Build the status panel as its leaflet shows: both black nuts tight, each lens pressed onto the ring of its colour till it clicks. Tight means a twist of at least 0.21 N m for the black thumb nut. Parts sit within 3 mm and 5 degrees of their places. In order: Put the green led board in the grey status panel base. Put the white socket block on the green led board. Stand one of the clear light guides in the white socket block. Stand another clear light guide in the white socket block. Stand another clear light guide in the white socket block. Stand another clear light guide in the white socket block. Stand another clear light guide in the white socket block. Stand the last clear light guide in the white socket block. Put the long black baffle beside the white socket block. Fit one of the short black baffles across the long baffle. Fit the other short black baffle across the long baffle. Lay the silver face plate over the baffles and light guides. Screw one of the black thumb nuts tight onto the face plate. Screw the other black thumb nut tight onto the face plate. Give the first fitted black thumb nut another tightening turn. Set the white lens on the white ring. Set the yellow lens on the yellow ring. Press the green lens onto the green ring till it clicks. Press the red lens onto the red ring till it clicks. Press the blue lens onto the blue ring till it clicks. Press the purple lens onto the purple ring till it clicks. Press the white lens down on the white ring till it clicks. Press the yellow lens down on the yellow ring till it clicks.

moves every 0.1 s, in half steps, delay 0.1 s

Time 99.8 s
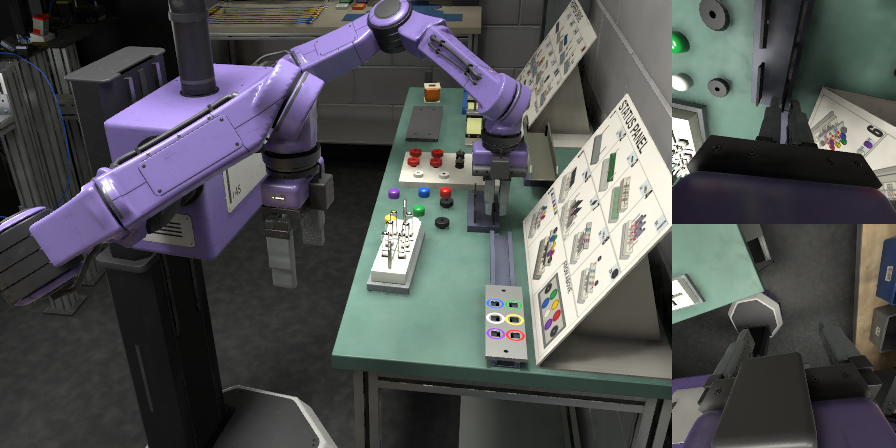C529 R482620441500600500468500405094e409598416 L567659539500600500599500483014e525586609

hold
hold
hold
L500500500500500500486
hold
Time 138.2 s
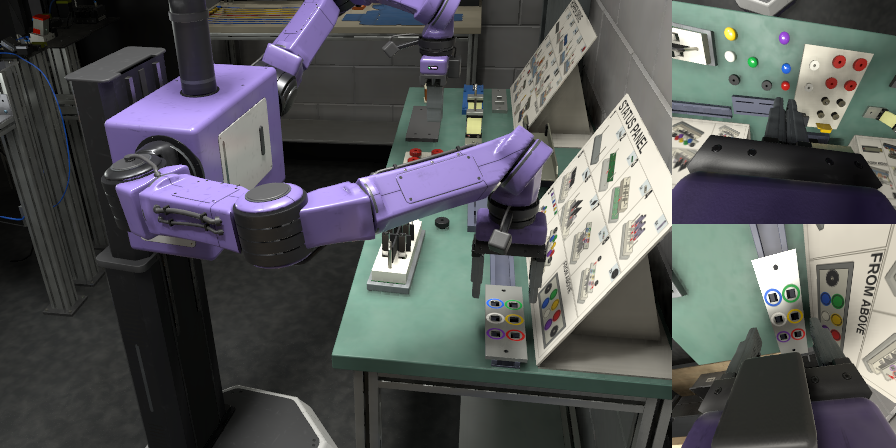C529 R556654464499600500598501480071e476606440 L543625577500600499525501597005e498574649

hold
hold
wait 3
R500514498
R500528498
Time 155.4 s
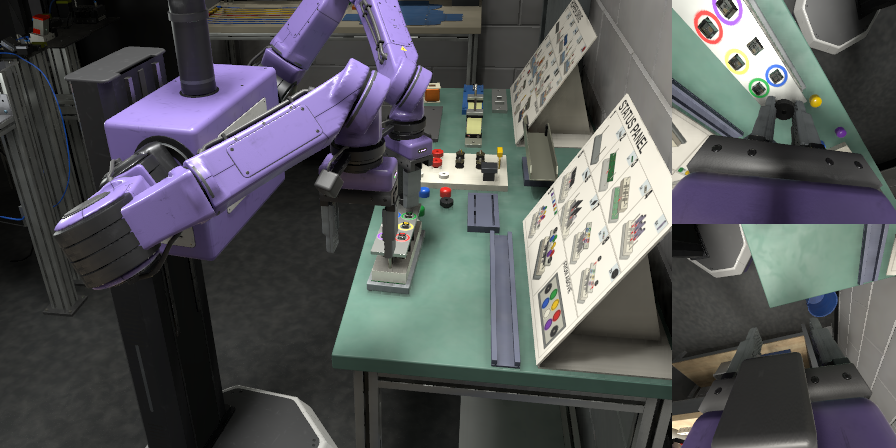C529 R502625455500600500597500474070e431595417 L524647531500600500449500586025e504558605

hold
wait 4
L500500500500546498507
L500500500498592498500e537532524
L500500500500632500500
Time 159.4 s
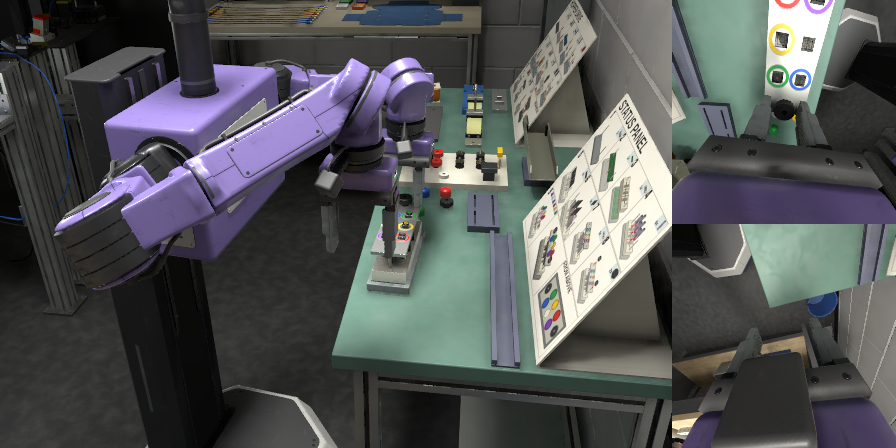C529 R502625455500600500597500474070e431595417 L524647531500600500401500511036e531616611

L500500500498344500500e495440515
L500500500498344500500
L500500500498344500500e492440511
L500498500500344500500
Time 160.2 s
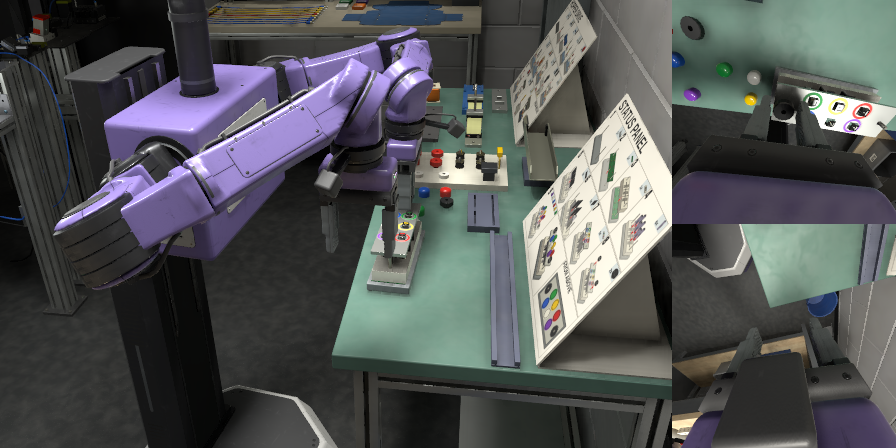C529 R502625455500600500597500474070e431595417 L524647531500600500498500400036e529598615

L500498500498344500500
L500498500500344500500e481444503
L500498500500344500500
L500500500500344502500e476442496
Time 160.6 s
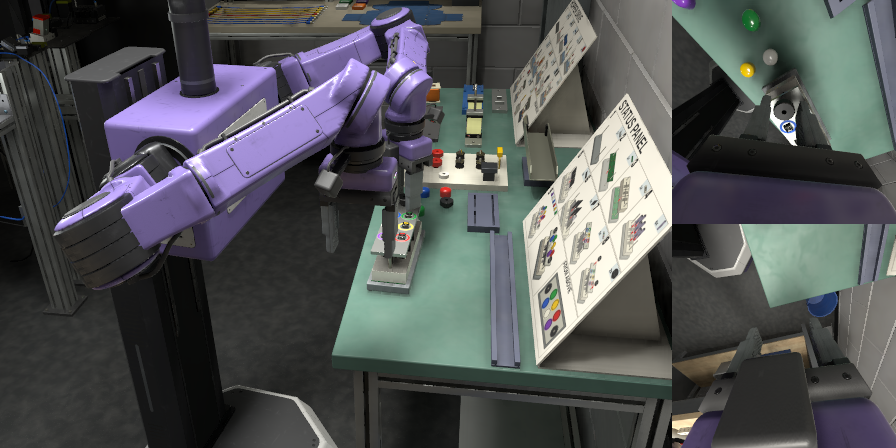C529 R502625455500600500597500474070e431595417 L524647531501600500572500431036e526588615

L502500500500346500500
L502498500498346500500e470442495
L500498502500344500500
L500498500500344500500e467442491
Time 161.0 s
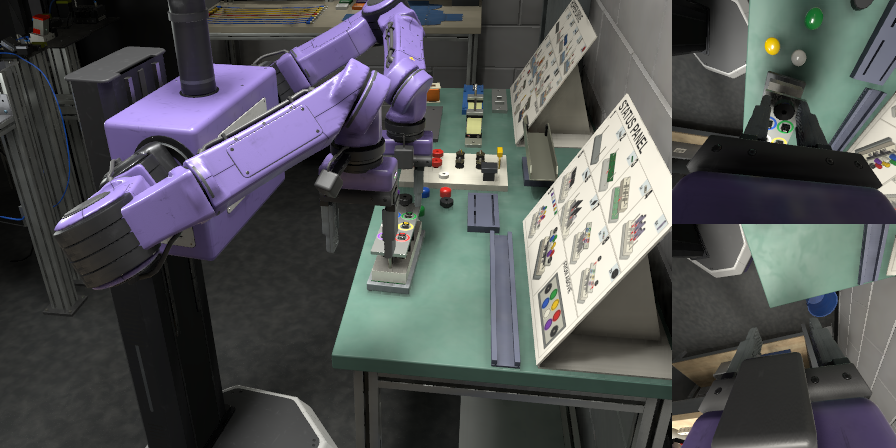C529 R502625455500600500597500474070e431595417 L524647531500600500600500506036e521579614

L500498500500344500500
L500500500498344500500e462442486
L500500500498344500500
L500500502500344500500e453442480
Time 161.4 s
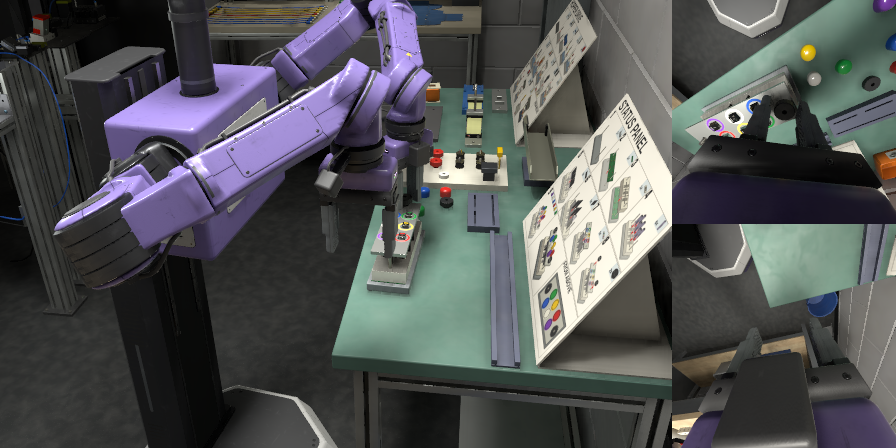C529 R502625455500600500597500474070e431595417 L524647531500600500563500578036e515569612

L500498500500344500500
L500498500500344500500e444444471
L502498500500352500500
L502498500498390500500
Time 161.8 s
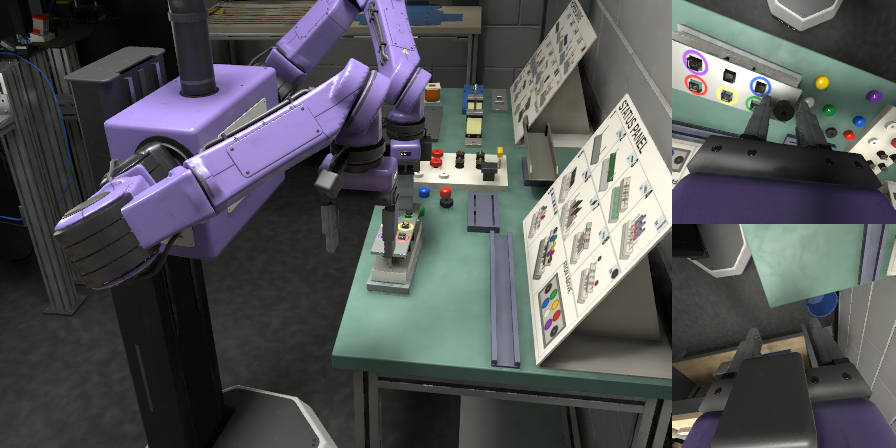C529 R502625455500600500597500474070e431595417 L524647531500600500485500599036e507561607

hold
hold
L500500502500492500500
hold
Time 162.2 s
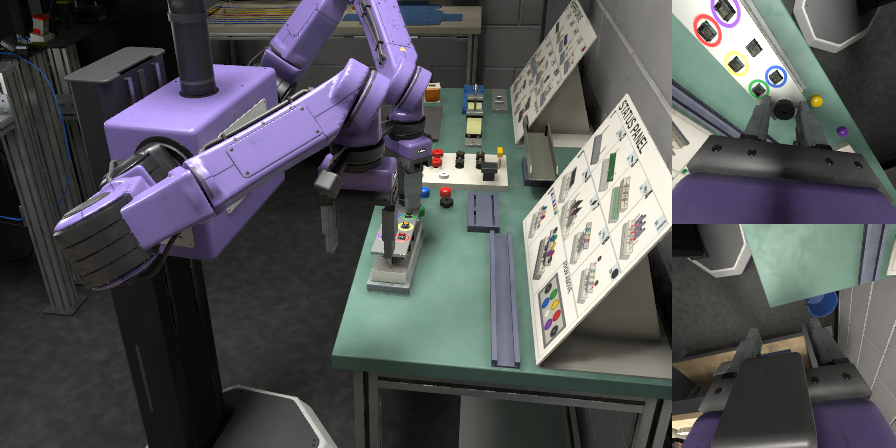C529 R502625455500600500597500474070e431595417 L524647531500600500450500586036e503558605

hold
hold
L500500500500546500487e524518512
L500500500500592500500
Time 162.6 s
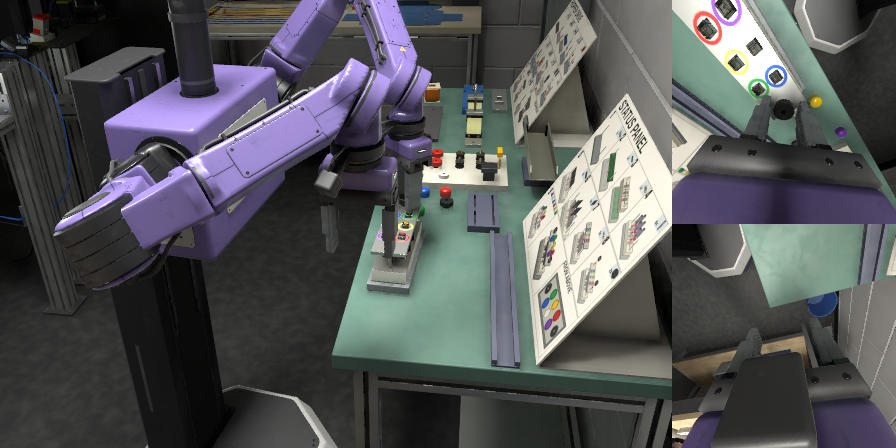C529 R502625455500600500597500474070e431595417 L524647531500600500452500588036e504558605

L500500500500632500500e558552532
L500500500500648500500
L500500500500654500500e558564530
L500502500500654500496
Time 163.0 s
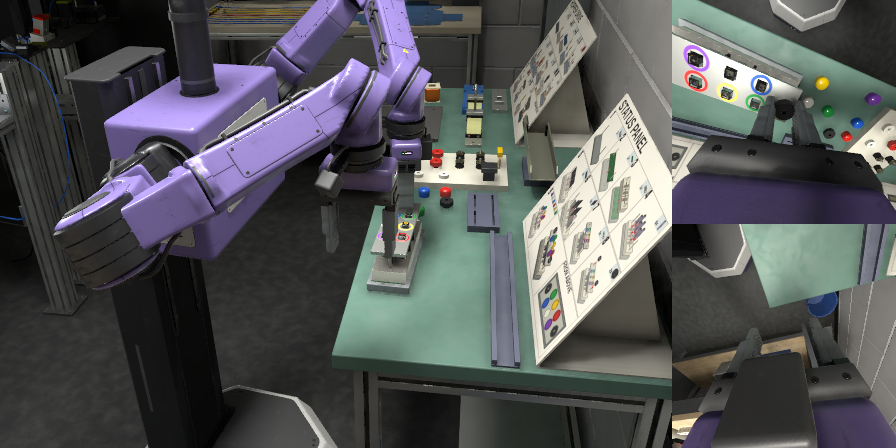C529 R502625455500600500597500474070e431595417 L524647531500600500523500597027e512565610

L500502500500656500500e549568522
L500502500500656500500
L500502500500656500500e542568517
L500502500500656500500
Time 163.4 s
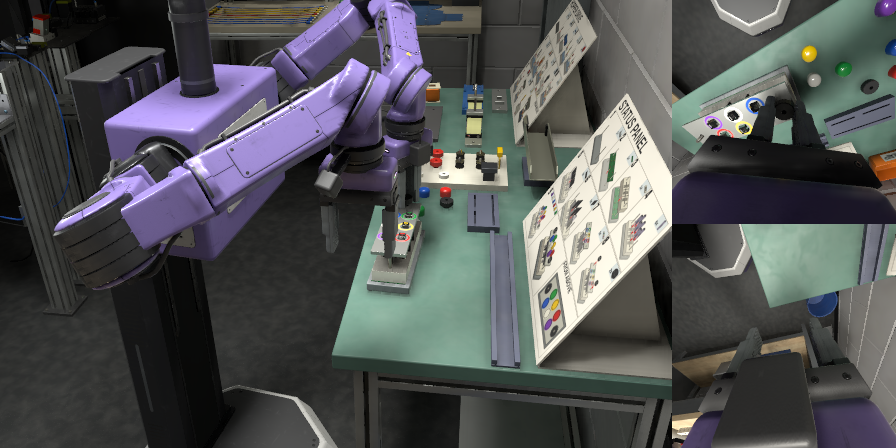C529 R502625455500600500597500474070e431595417 L524647531500600500587500549027e519575614

L500502500500656500500e537566510
L500502500500656500500
L500502500500656500500e530564505
L500502500500656500500
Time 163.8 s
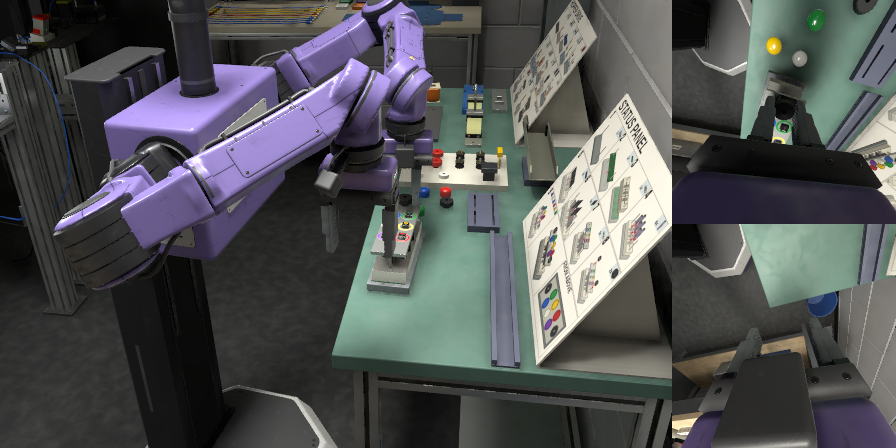C529 R502625455500600500597500474070e431595417 L524647531500600500595500469027e524585615

L500502500500656500500e524564500
L500502500500656500500
L500502500500656500500e521564495
L500502500500656500500
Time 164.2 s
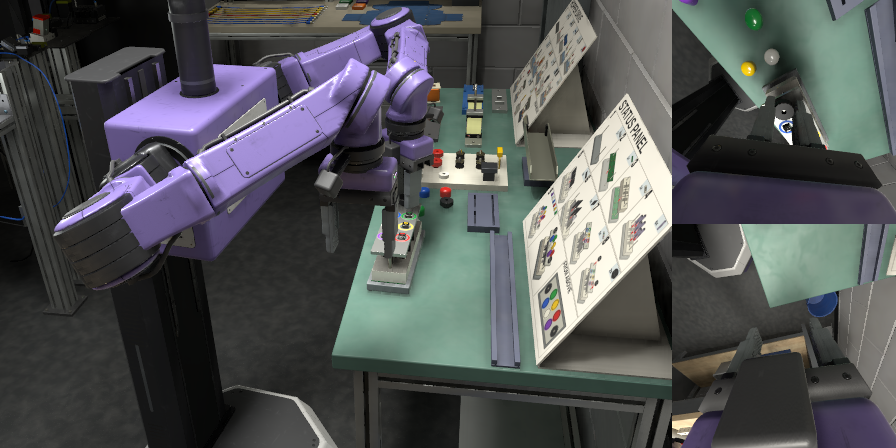C529 R502625455500600500597500474070e431595417 L524647531500600500542500409027e527594615

L500502500500656500500e517566493
L500502500500656500500
L500502500500656500500e513568492
L500502500500656500500
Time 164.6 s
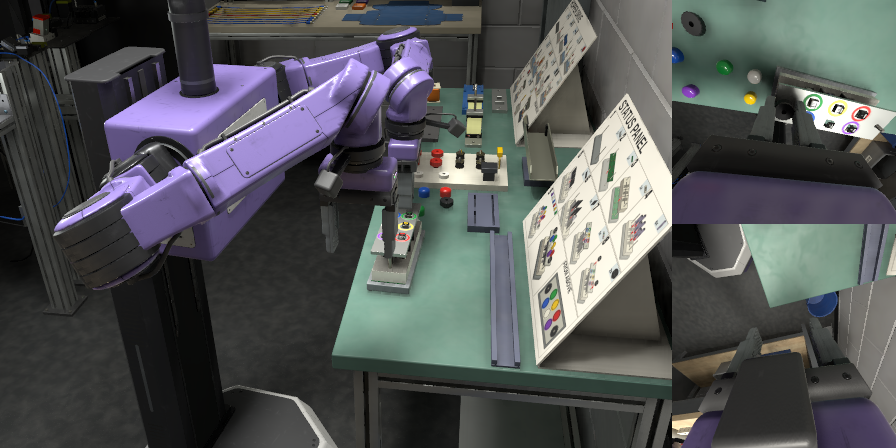C529 R502625455500600500597500474070e431595417 L524647531500600500461500408027e530603614

L500502500500656500500
L500502500500656500500e507564485
L500502500500656500500
L500502500500656500500e503570484
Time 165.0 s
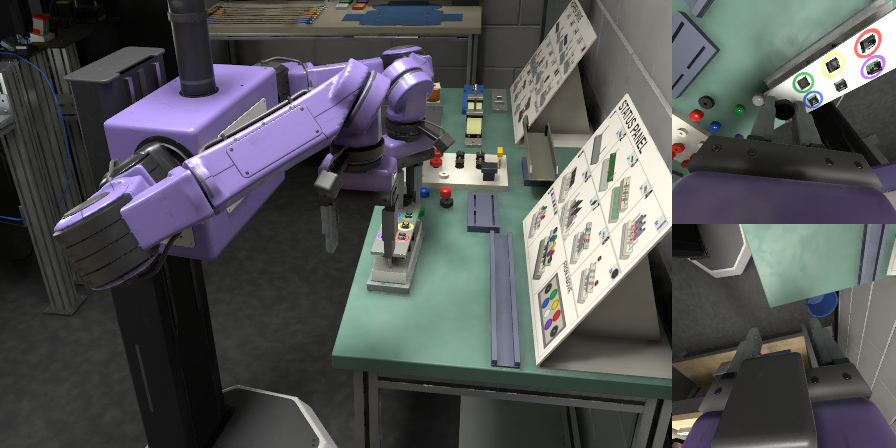C529 R502625455500600500597500474070e431595417 L524647531500600500406501466027e531613612

L500502500500656500500
L500502500500648500500
L500502500500610500500
L500502500500558500515
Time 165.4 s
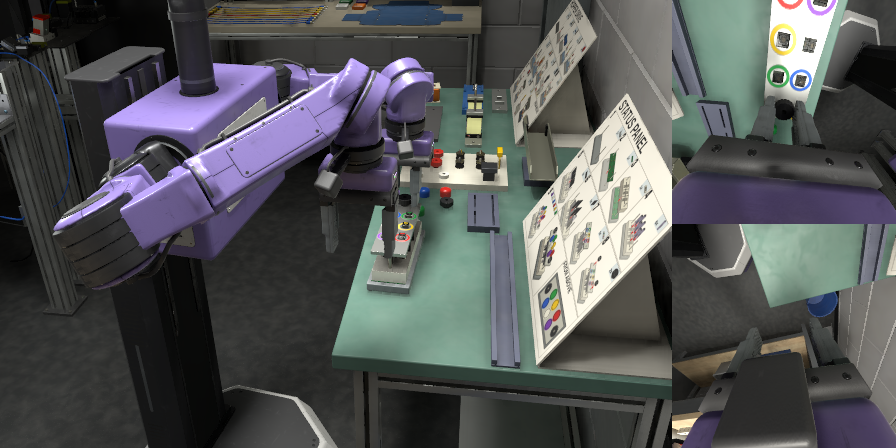C529 R502625455500600500597500474070e431594417 L524647531501600500409500542027e531621610

L500502500500484500509e500498498
L500500500500420502500
L498498500500374500500e502454514
L498496500498354500500
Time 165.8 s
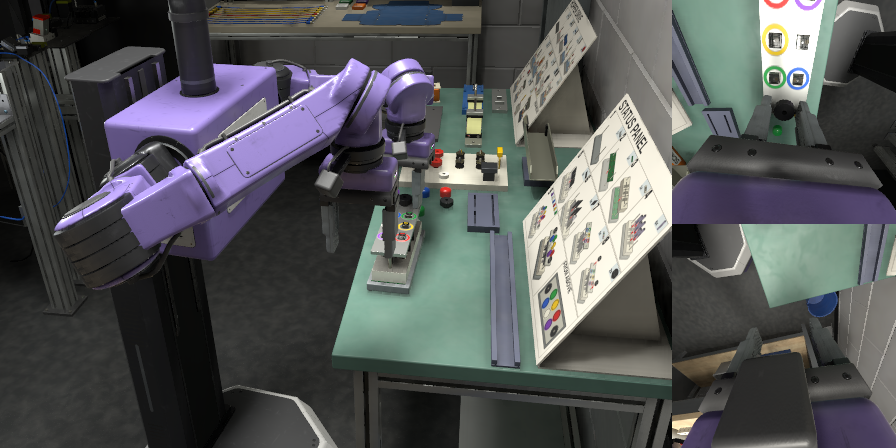C529 R502625455500600500597500474070e431595417 L524648531500600500402500521036e531619611

L500498500498346500500e497442516
L500498500498346500500
L500500500498344500500e494438513
L502498500500344500500
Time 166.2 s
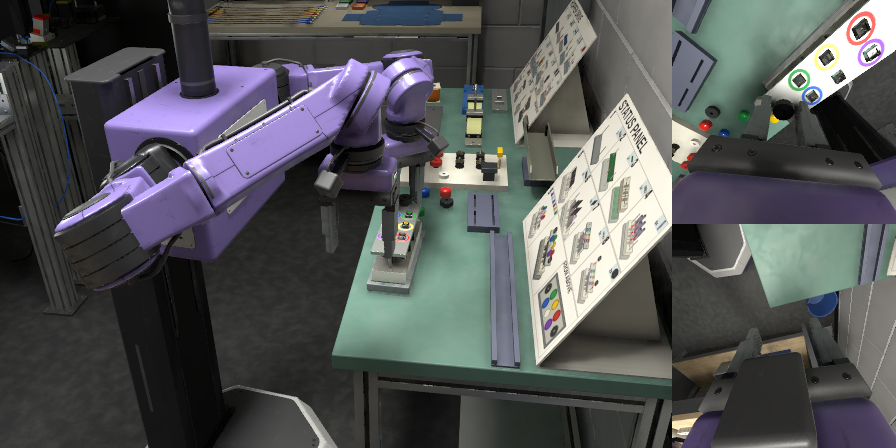C529 R502625455500600500597500474070e431595417 L524648531500600500418500443036e531609613

L500498500500344500500e492442511
L500500502500344500500
L500500500498344500500
L500500500498344500500e485440508
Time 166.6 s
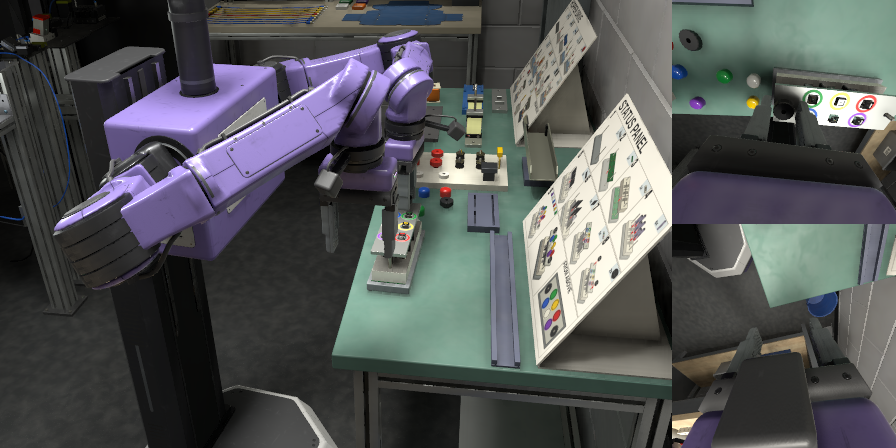C529 R502625455500600500597500474070e431595417 L524648531500600500487500401036e529600615

L500498500498344500500
L500498500500344500500e483446503
L500498500500344500500
L500500500500344502500
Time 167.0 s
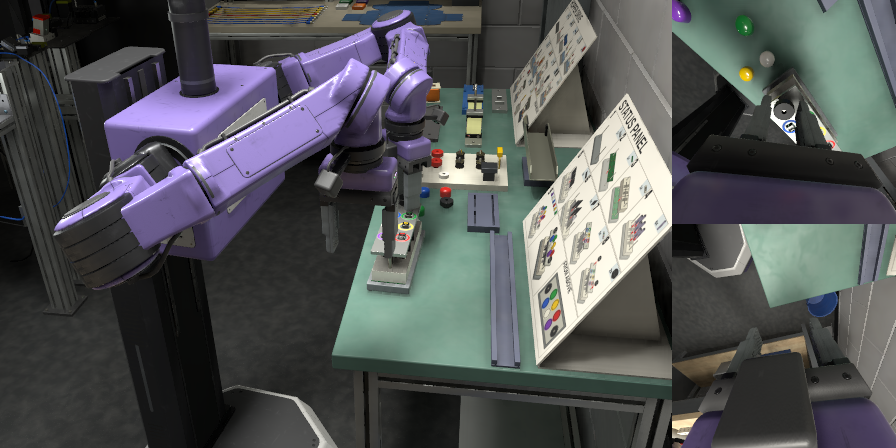C529 R502625455500600500597500474070e431595417 L524647531501600500564500424036e527591615

L500500500500344500500e476440498
L500500500500344500500
L500498500500344500500e472442495
L500498502498344500500
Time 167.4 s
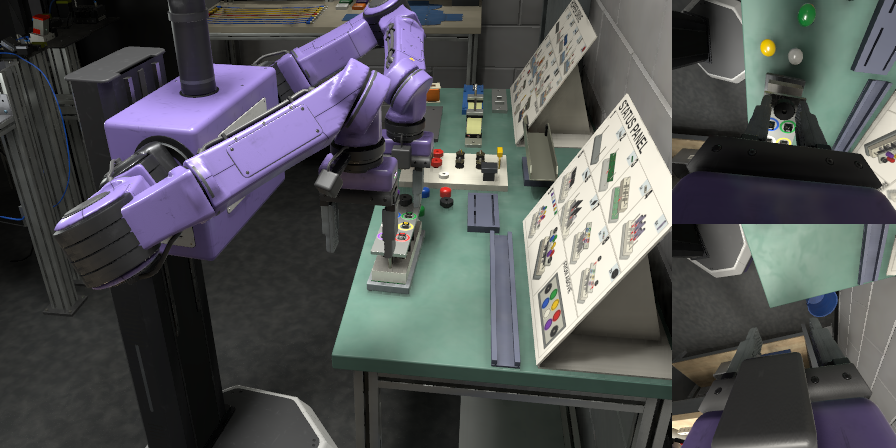C529 R502625455500600500597500474070e431595417 L524648531500600500600500496036e523581614

L500498500498344500500e465442490
L500500500500344500500
L500500500500344500500e460442483
L502498500500344500500
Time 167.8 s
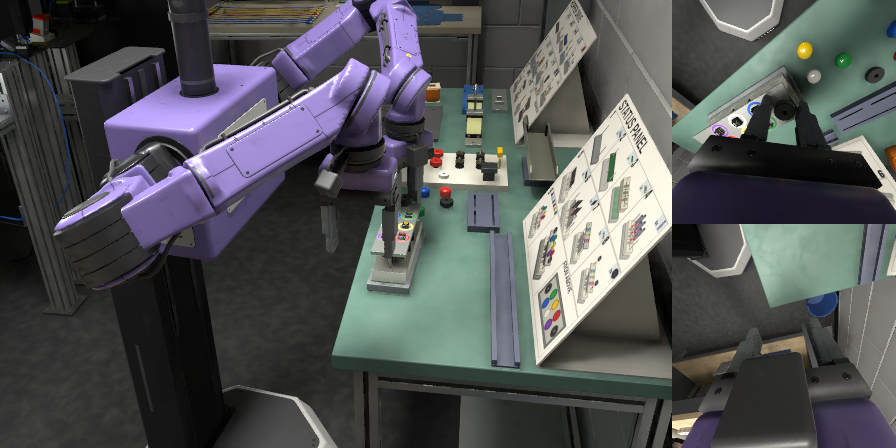C529 R502625455500600500597500474070e431595417 L524648531500600500570500571036e517572612

L502498500500344500500e453440480
L502498502498344500500
L500500500498344500500e446442471
L500500502500352500500
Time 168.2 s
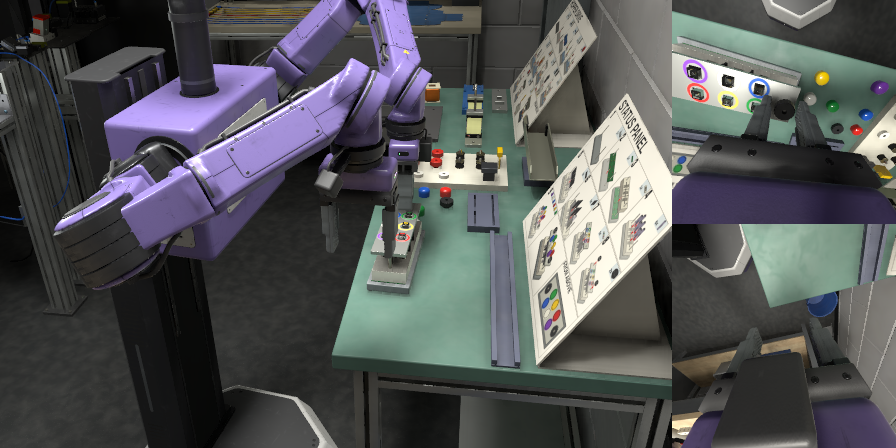C529 R502625455500600500597500474070e431595417 L524648531500600500495500600036e509562608

L500500500500390500500
hold
hold
hold
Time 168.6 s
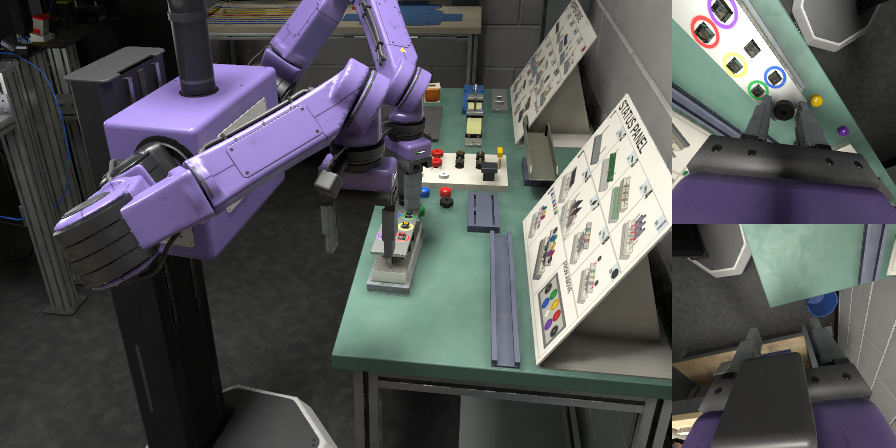C529 R502625455500600500597500474070e431595417 L524647531500600500450500587036e504557605

hold
hold
hold
L500500500500546500488e522520516
L500500500500592500500
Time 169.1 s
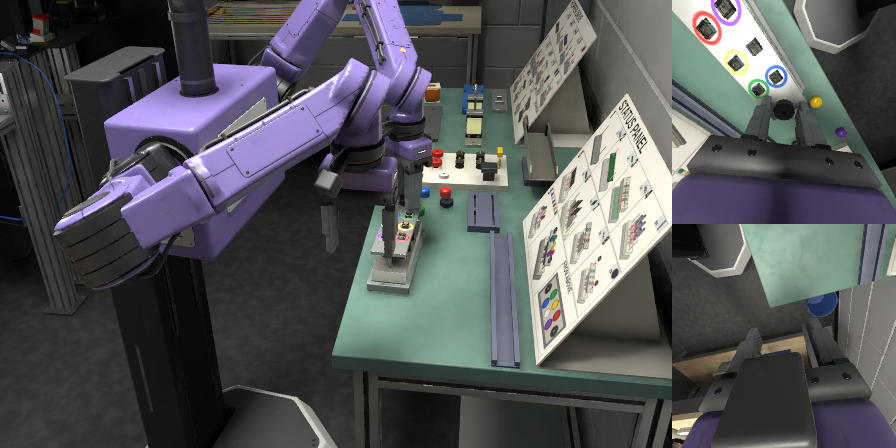C529 R502625455500600500597500474070e431595417 L524648531500600500450500586036e504558605

L500500500500630500500e555552535
L500500500500648500500
L500500500500654500495e558564532
L500500500500656500500
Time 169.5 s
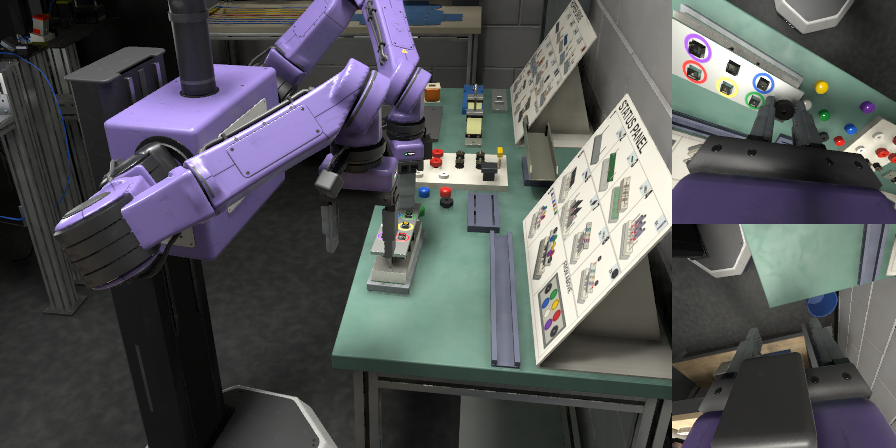C529 R502625455500600500597500474070e431595417 L524648531500600500512500599027e512566610

L500500500500656500500e551566524
L500500500500656500500
L500500500500656500500e544566517
L500500500500656500500
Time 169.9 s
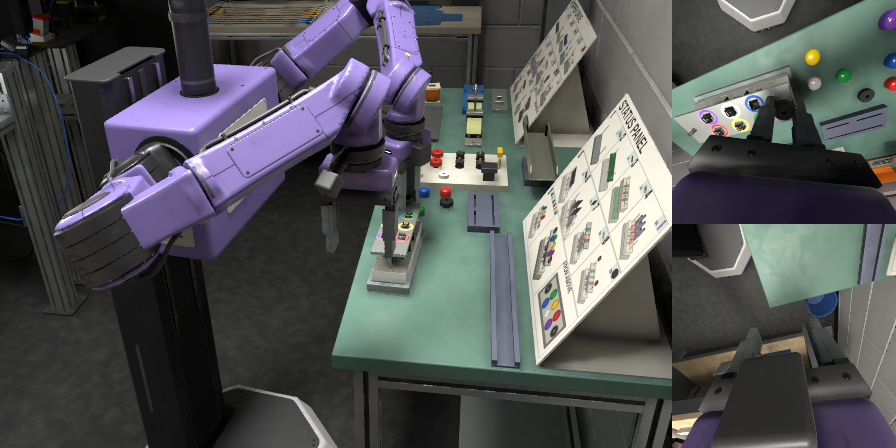C529 R502625455500600500597500474070e431595417 L524648531501600500581500558027e519575614

L500500500502656500500e535566510
L500500500502656500500
L500500500502656500500e530566505
L500500500500656500500
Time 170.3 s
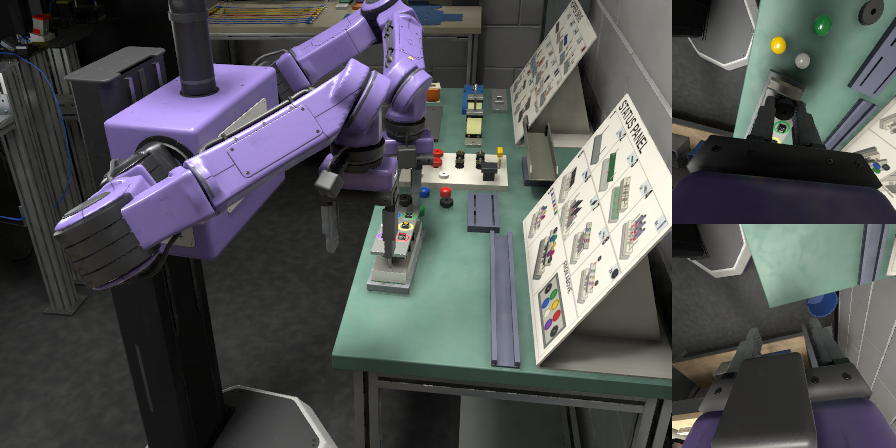C529 R502625455500600500597500474070e431595417 L524648531501600500598500479027e524585615

L500500500500656500500e526566502
L500500500500656500500
L500500500500656500500
L500500500500654500500e517560497
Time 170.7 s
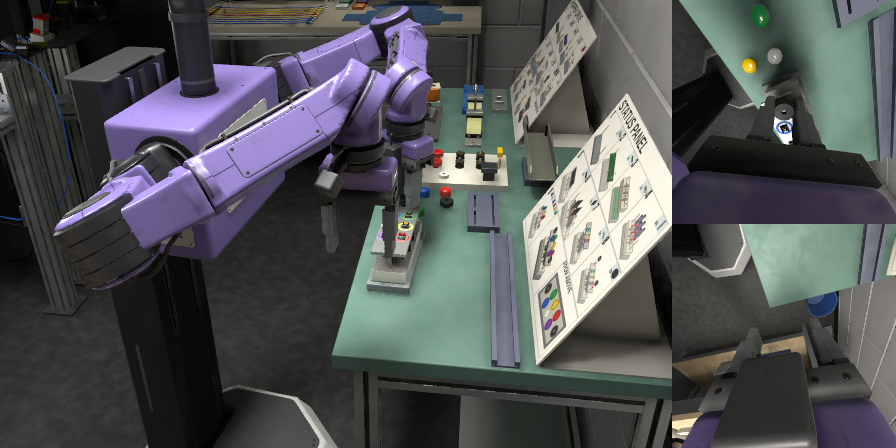C529 R502625455500600500597500474070e431595417 L524648531501600500551500414027e528594615

L500500500500656500500
L500500500502656500500e515566492
L500500500502656500500
L500500500502656500500e510562485
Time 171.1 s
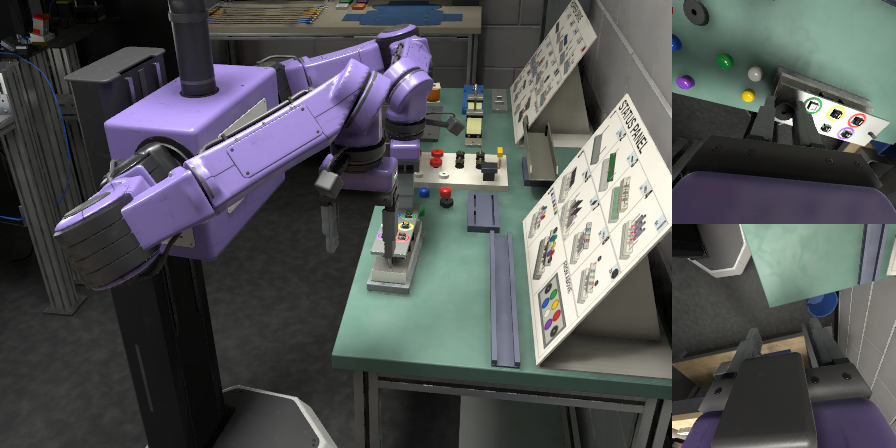C529 R502625455500600500597500474070e431595417 L524648531501600500471500404027e530604614

L500500500500656500500
L500500500500656500500e507564485
L500500500500656500500
L500500500500656500500e503566484
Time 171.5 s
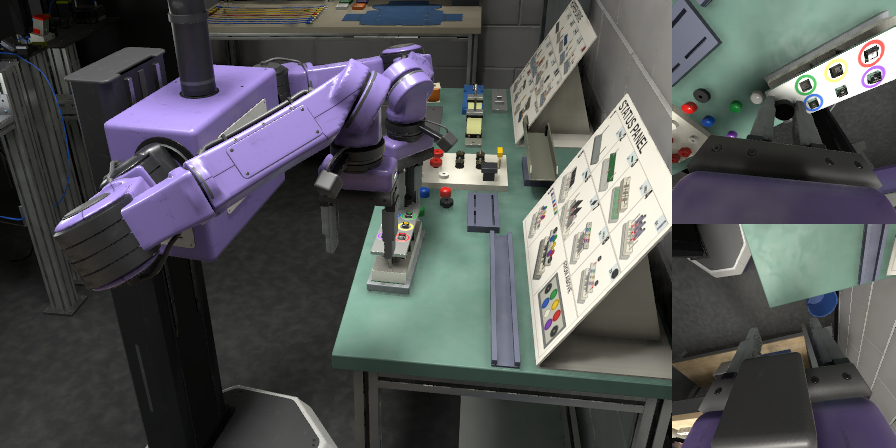C529 R502625455500600500597500474070e431595417 L524648531500600500410500457027e531613613

L500500500500656500500
L500500500500648500500
L500500500500610500500e498544486
L500500500500558500515
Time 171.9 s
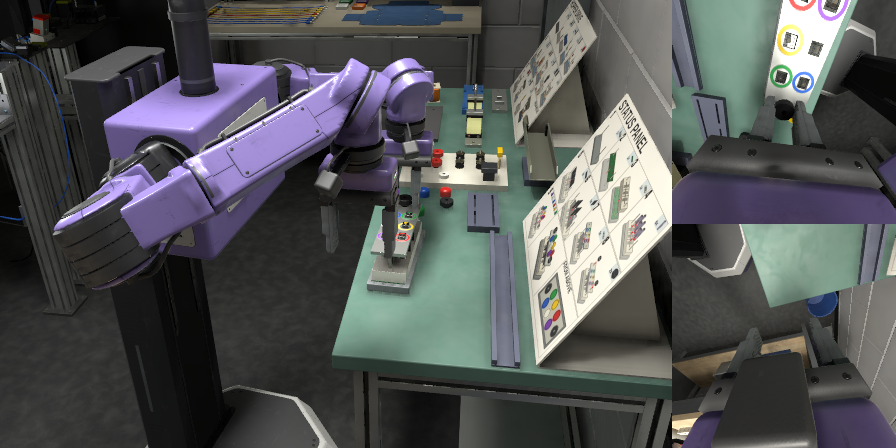C529 R502625455500600500597500474070e431594417 L524648531500600500407500536027e531621610

L500500500500482500509
L498500500500418500500e502470512
L498498500500374500500
L498498500500354500500e501444520
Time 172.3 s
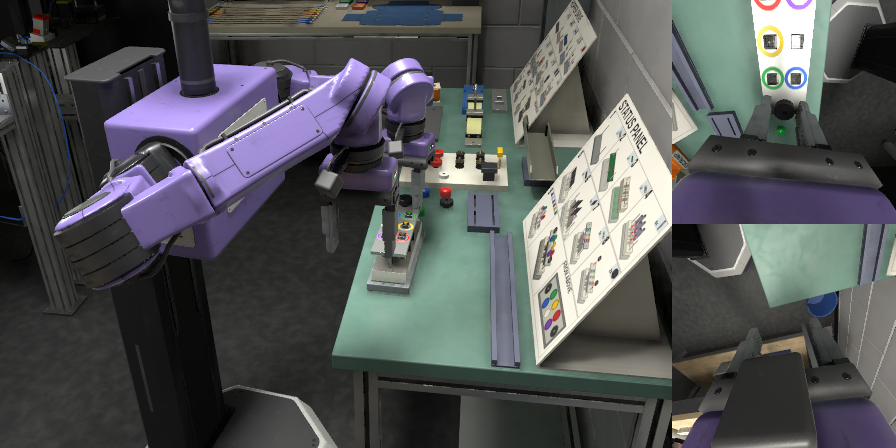C529 R502625455500600500597500474070e431595417 L524648531501600500404500529036e531619611

L500498500498346500500
L500500502498344500500e495440515
L500500502498344500500
L500500502498344502500e492440515
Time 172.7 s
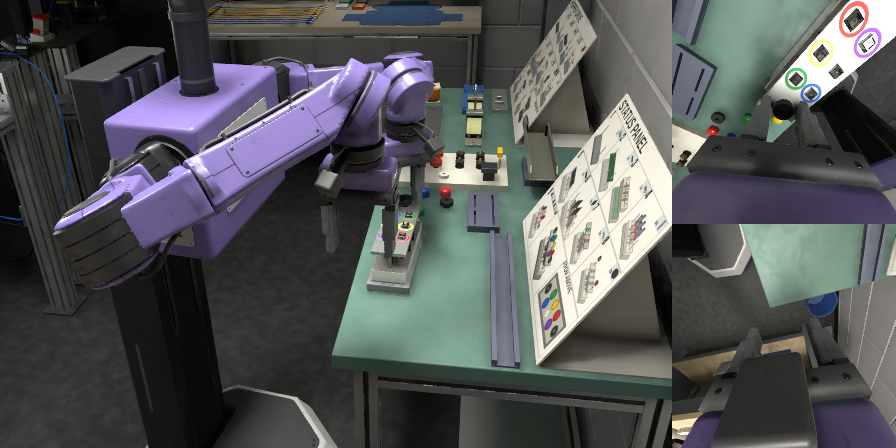C529 R502625455500600500597500474070e431595417 L524648531501600500413501451036e531609613

L500498500498344500500
L500498500500344500500e489440506
L502498500500344500500
L502498500500344500500e487446506
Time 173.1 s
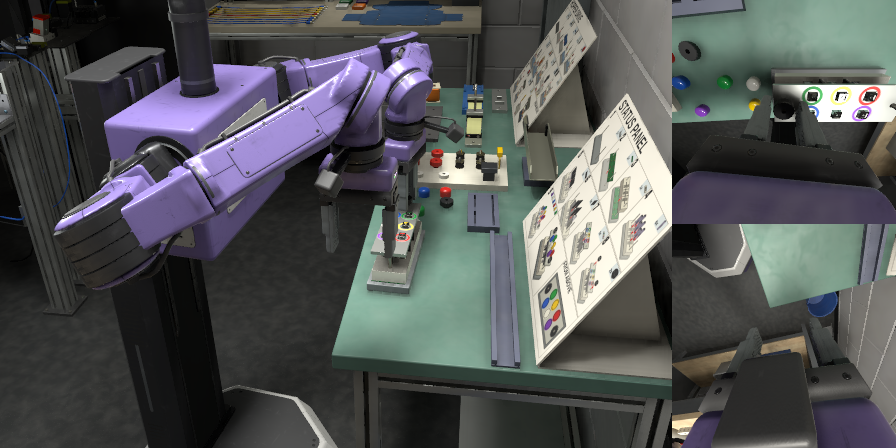C529 R502625455500600500597500474070e431595417 L524648531501600500477500403036e529600615

L502500500498344500500
L500500500498344500500
L500500500500344500500e480440501
L500498500500344500500
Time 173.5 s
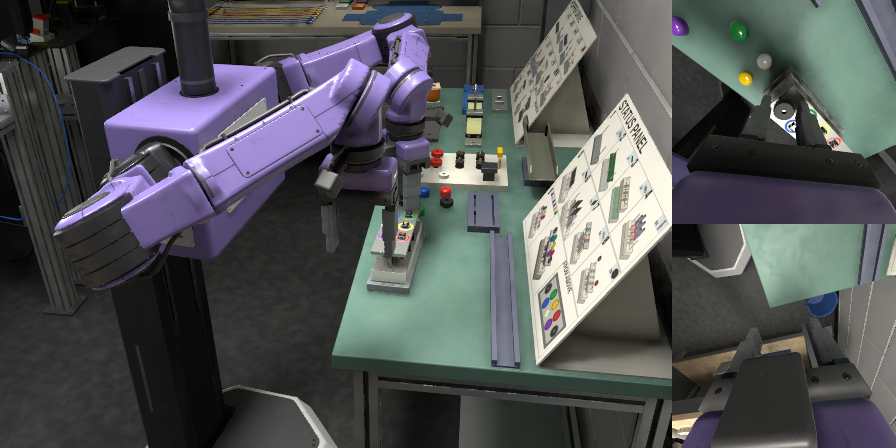C529 R502625455500600500597500474070e431595417 L524648531501600500556500417036e526590615

L500498500500344502500e476444496
L500498500500344500500
L500500500498344500500e472444495
L500500500500344500500
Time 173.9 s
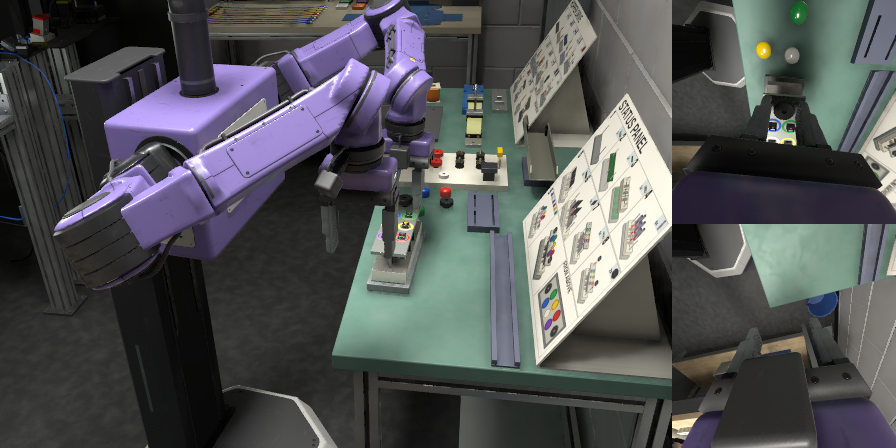C529 R502625455500600500597500474070e431595417 L524648531500600500599500486036e522581614

L500500500500346500500e467442491
L500498500500346500500
L500498500498344500500e460440485
L500498500498344500500
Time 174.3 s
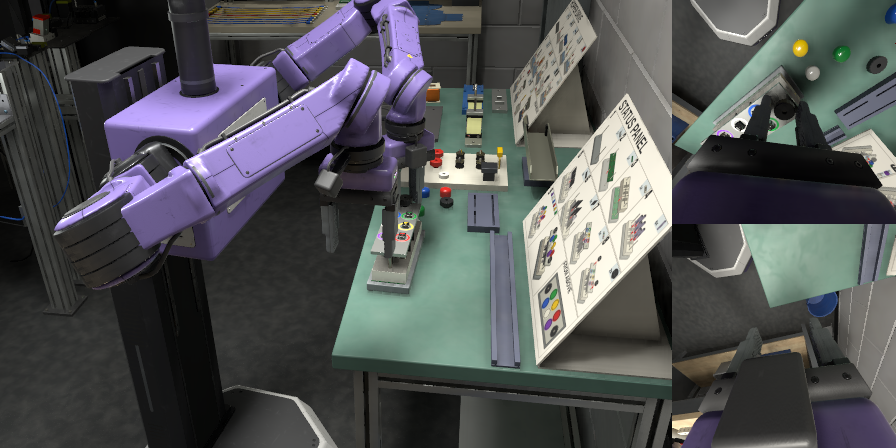C529 R502625455500600500597500474070e431595417 L524648531500600500578500563036e517572612

L500500502498344500500e453442480
L500500502500344500500
L500500500500344500500e446444471
L502498500500352500500
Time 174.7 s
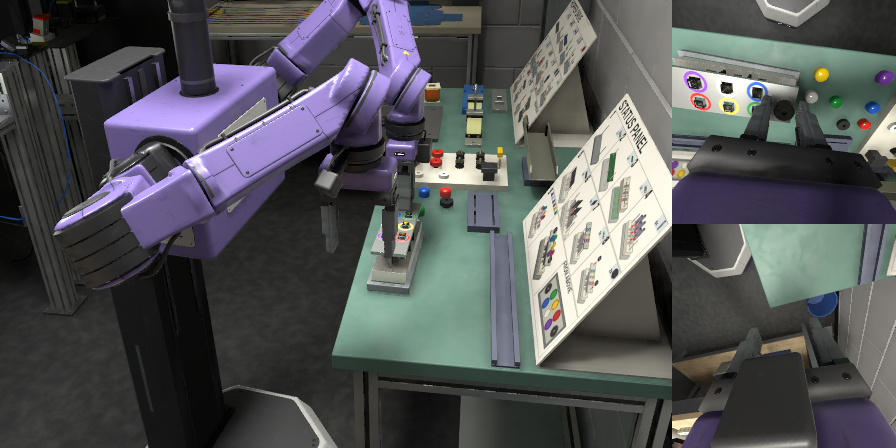C529 R502625455500600500597500474070e431595417 L524648531500600500506500600036e509562608

L502498500498390500500
hold
L500500500500472500500
hold
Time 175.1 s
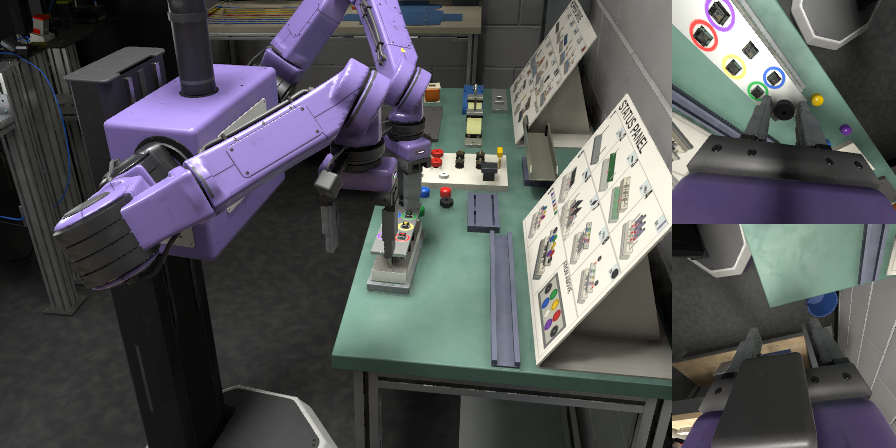C529 R502625455500600500597500474070e431595417 L524648531500600500451500587036e504558605

L500500500
hold
hold
L500500500500548500487e524520516
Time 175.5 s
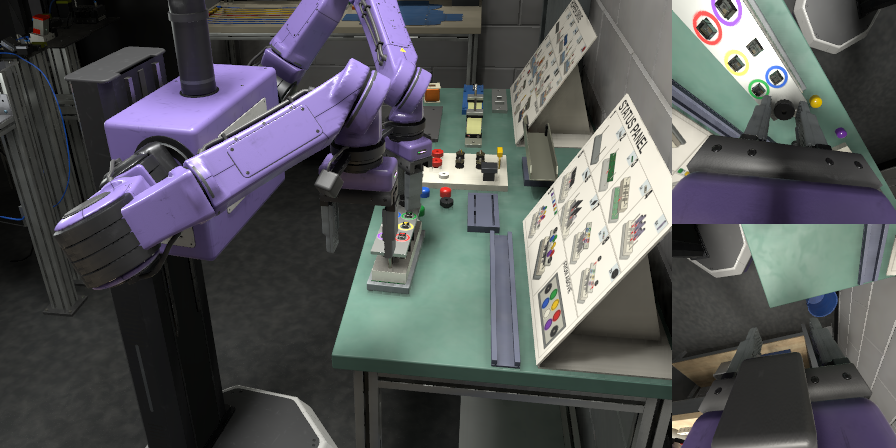C529 R502625455500600500597500474070e431595417 L524648531500600500449500586036e503557605

L500500500500594500500
L500500500500634500500e557554536
L500500500500652500500
L500500500500658500496e558564532
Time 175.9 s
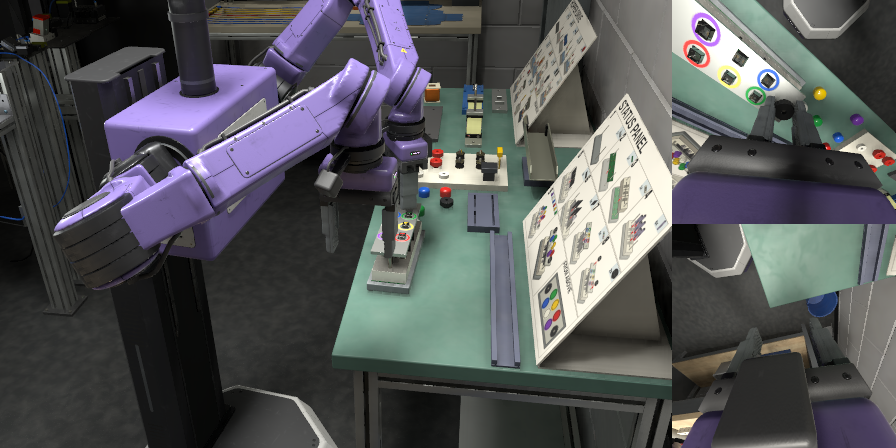C529 R502625455500600500597500474070e431595417 L524648531500600500492500600027e510563609

L500500500500660500500
L500500500500660500500e551568524
L500500500500658500500
L500500500500658500500e544568517
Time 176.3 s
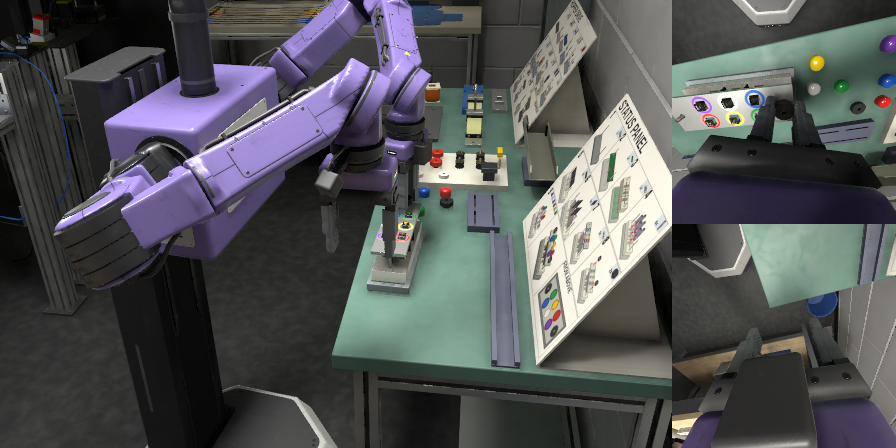C529 R502625455500600500597500474070e431595417 L524648532501600500570500572027e518573613

L500500500500658500500
L500500500502660500500e537566510
L500500500502660500500
L500500500502660500500e530566505
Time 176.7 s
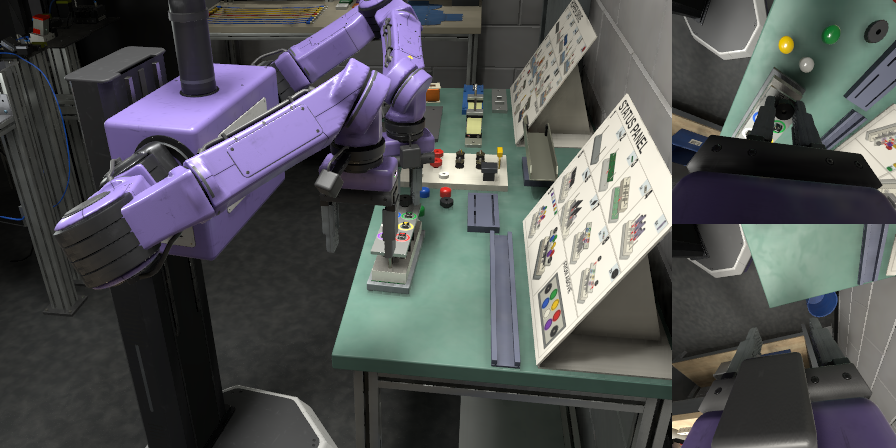C529 R502625455500600500597500474070e431595417 L524648532501600500600499495027e523583615

L498500500500658502500
L498500500500658502500e524566502
L498500500500658500500
L498500500500660500500e520566499
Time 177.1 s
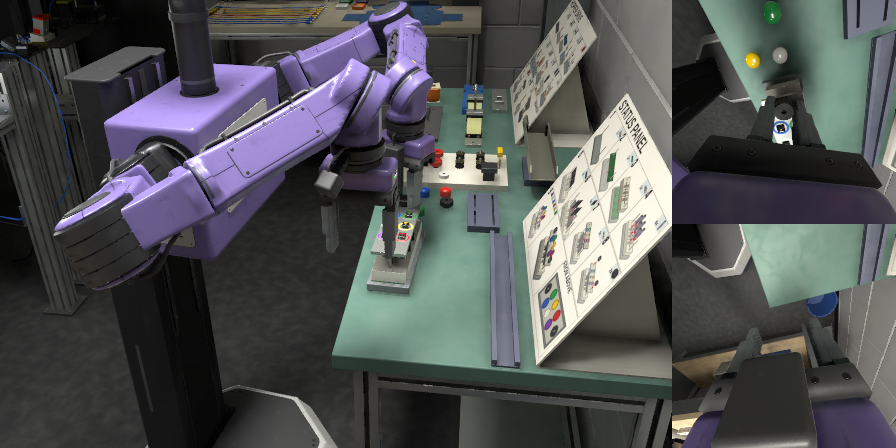C529 R502625455500600500597500474070e431595417 L524648532500600500563500422027e527592615

L498502500500660500500
L498502500500660500500e515564492
L498502500500660500500
L498502500500660500500e512566490
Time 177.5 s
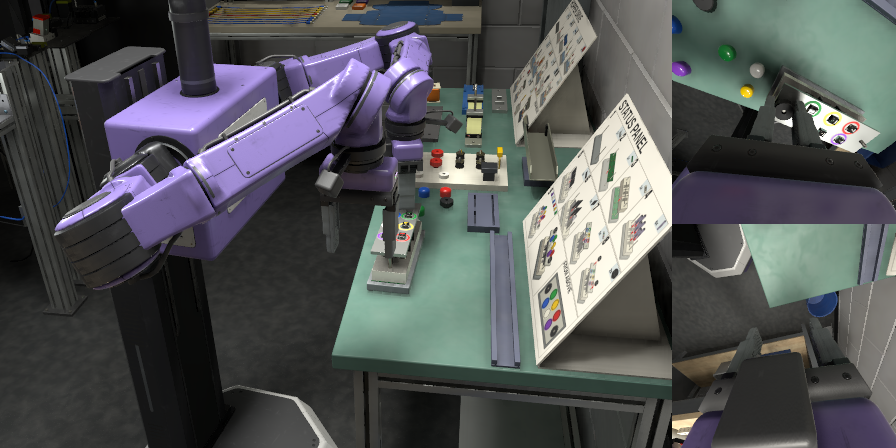C529 R502625455500600500597500474070e431595417 L524648531501600500483500401027e530602615

L498502500500660500500
L498502500500658500500e508570485
L498502500500658500500
L498502500500660500500e503566480
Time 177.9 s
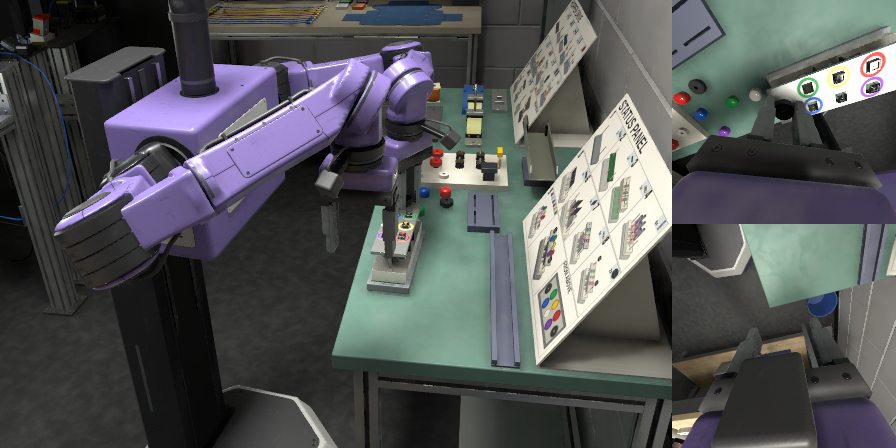C529 R502625455500600500597500474070e431595417 L524648531500600500415500447027e531612613

L500502500500652500500
L500502500500614500500
hold
hold
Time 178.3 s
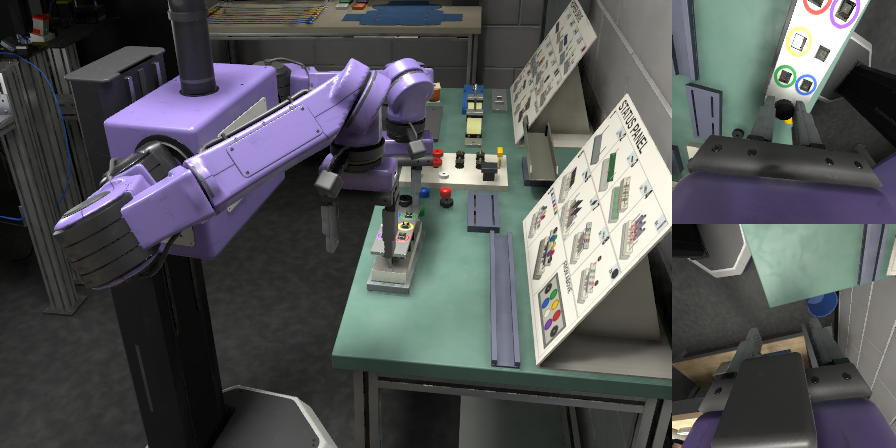C529 R502625455500600500597500474070e431594417 L524648531500600500402500518027e531619611

hold
hold
hold
hold
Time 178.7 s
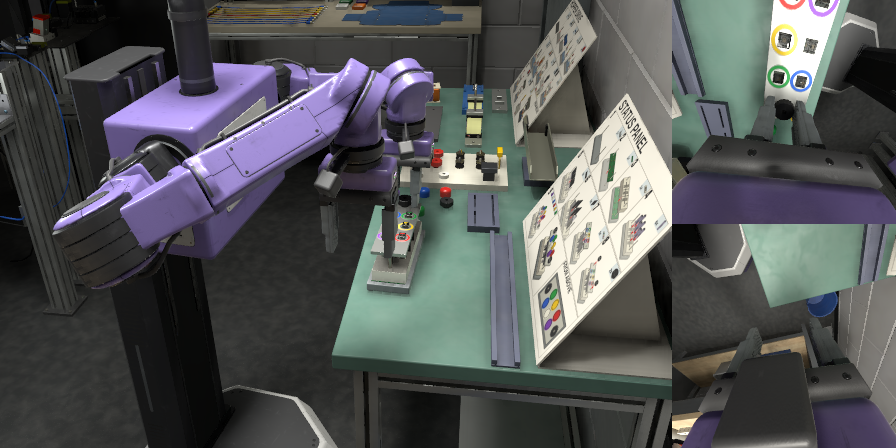C529 R502625455500600500597500474070e431594417 L524648531500600500403500526027e531619611

L500502500500500500514
L500502500500500500509
hold
hold
hold
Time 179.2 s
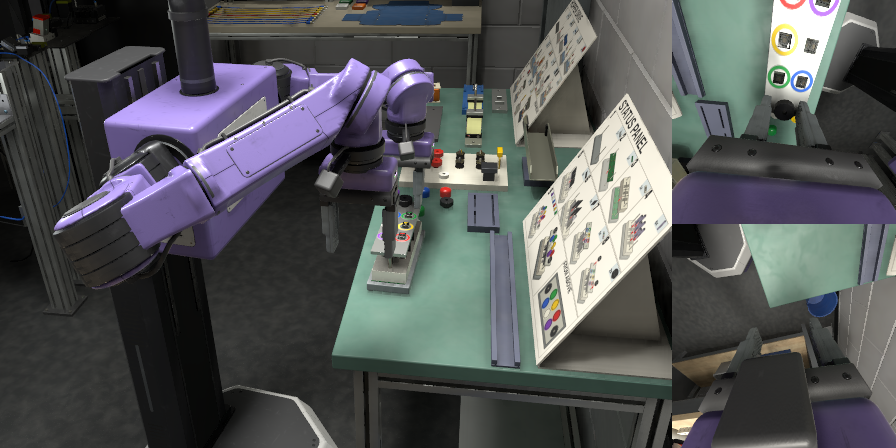C529 R502625455500600500597500474070e431594417 L524648531500600500403500526036e531619611

hold
L500490502
L500480502e501488496
L500458502500496500500e502470498
L501442504500492500500e500454498
L509436510500478500500e499442508
